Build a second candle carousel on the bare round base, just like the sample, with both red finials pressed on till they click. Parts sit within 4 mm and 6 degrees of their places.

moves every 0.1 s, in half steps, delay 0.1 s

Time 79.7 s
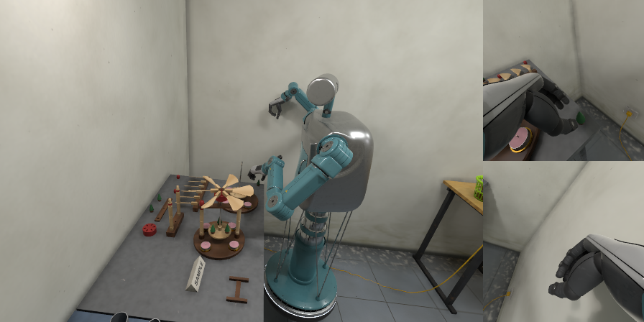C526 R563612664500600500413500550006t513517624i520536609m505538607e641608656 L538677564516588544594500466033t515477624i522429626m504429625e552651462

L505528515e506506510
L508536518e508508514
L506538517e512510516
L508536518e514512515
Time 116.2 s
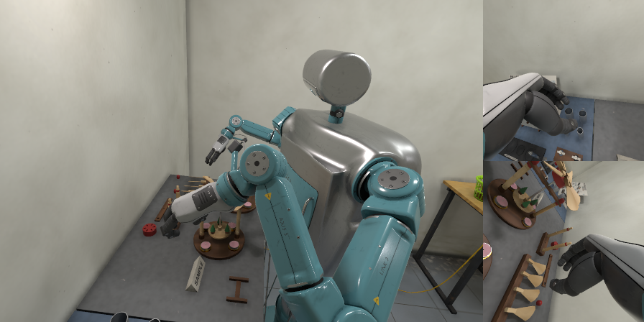C526 R472636527462592508460492409029t515525624i521569625m504569626e565607537 L478587355475588540585500553031t515477625i522431625m504430625e544594305

R424490428495514481500
R437492413493508480500
R445498406493506480500
R451504405492504477500
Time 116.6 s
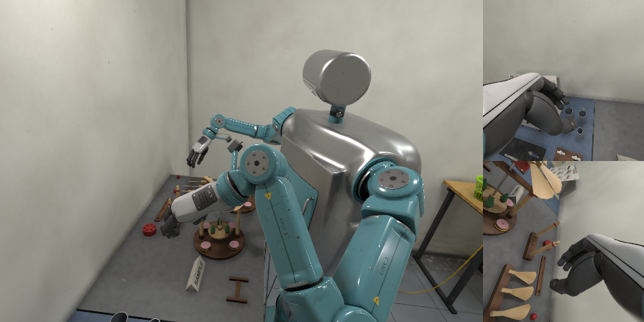C526 R456634512476597508449494414029t515525624i521569625m504569626e546601542 L478587355475588540585500553031t515477625i522431625m504430625e544594305

R458514416491504479500
R464522431492504482500
R468526440493504484500
R469532450494504487500
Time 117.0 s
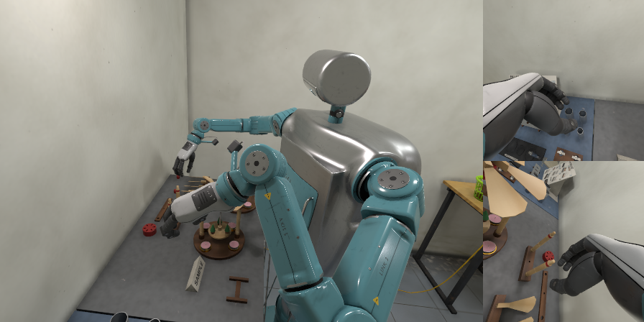C526 R447636494492600503445498416029t515525624i521569625m504569626e527590543 L478587355475588540585500553031t515477625i522431625m504430625e544594305

R473532459494504490500
R485522473497502494500
hold
hold
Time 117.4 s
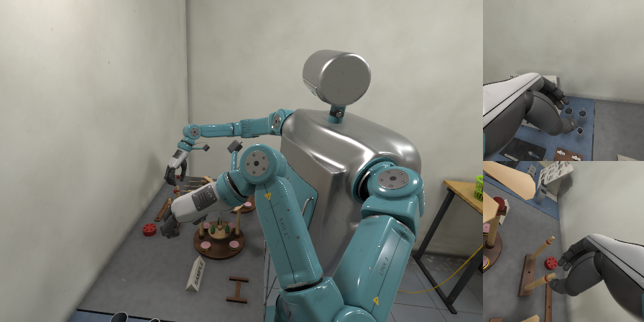C526 R442642485500600500443500418029t515525624i521569625m504569626e518595537 L478587355475588540585500553031t515477625i522431625m504430625e544594305

hold
R500514500
R498528499
R500536500
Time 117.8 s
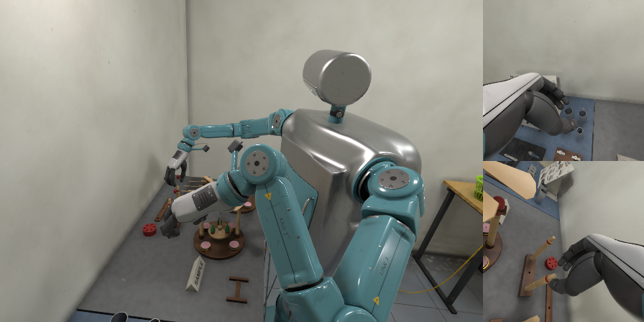C526 R442643485500600500443500418029t515525624i521569625m504569626e518595537 L478587355475588540585500553031t515477625i522431625m504430625e544594305

R500536500
R501536498
R500532500
R500520500
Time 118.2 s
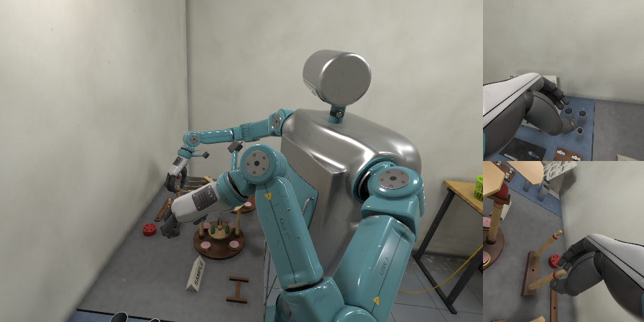C526 R442652485500600500443500418029t515525624i521569625m504569626e519600535 L478587355475588540585500553031t515477625i522431625m504430625e544594305

hold
hold
hold
Rt500505500i500495500m500494500
hold
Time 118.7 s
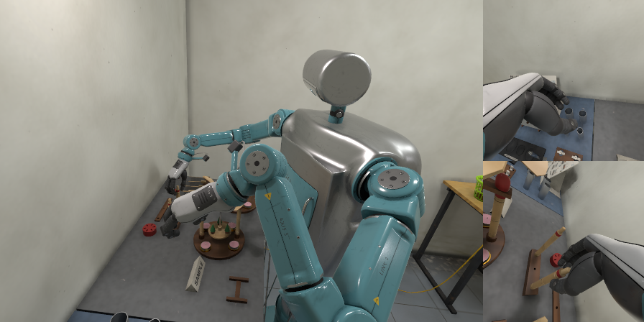C526 R442653485500600500443500418029t515525624i521568625m504569626e519600535 L478587355475588540585500553031t515477625i522431625m504430625e544594305

Rt500505500i500495500m500494499
Rt500504500i500495500m500494499
Rt500504500i500495500m500494500
Rt499504500i500495500
